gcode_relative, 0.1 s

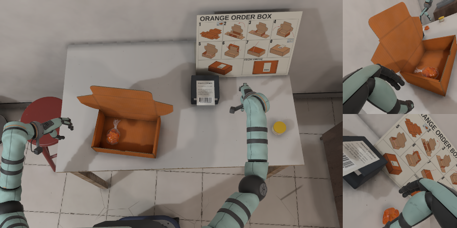R 649 -472 100, 0 0 -100, 100 -6 0, 76, tips 12 -5 105, 17 84 105, 4 84 106. L 518 231 157, -10 -25 -96, -78 62 -8, 33, tips 13 -17 104, 18 -62 106, 4 -62 105. Base. Camera 150 -192 1326, 34 1 -94, -3 -100 -3

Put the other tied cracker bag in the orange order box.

T1 G91 G1 X-0.6 Y2.0 Z1.5 A-0.2 B0.0 C0.0 S75.7
T2 G91 G1 X-0.6 Y2.1 Z-0.2 A-0.2 B-0.1 C0.0 S32.8
M100 (base) 4.0 -7.9 0.0
